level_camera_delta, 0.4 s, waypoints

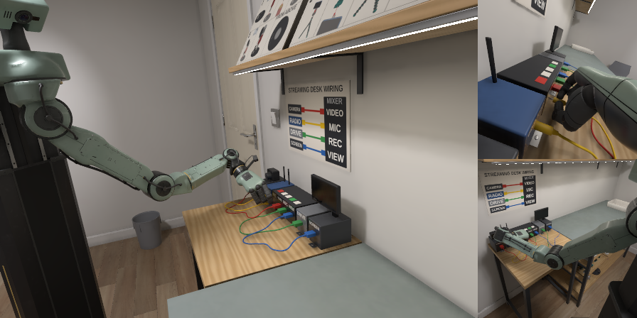R 75 472 1093, 41 90 -11, 26 -23 -94, 0, tips 21 51 128, 24 75 130, 8 54 76, -13 52 67. Base. Camera 504, -2 24 97, 100 10 0

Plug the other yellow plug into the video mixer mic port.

R497500499500500500501t503509495i502491496m500500500r500500500 B500500500
